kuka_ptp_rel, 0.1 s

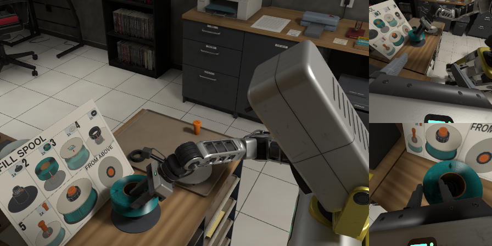R joints 47 39 -51 112 -138 66 26, 529 -94 911, 62 39 -69, 53 -85 0, 39. L joints 6 60 26 114 -53 90 -58, 346 276 1072, 17 -88 -44, -98 -10 -18, 110. Torso joints 373. Base. Camera 143 504 1675, 30 -76 -58, -92 -38 2

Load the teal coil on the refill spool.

R: PTP_REL {A1 -0.04, A2 -0.15, A3 -0.08, A4 -0.03, A5 -0.19, A6 0.02, A7 0.09}
R: GRIP(30.0)
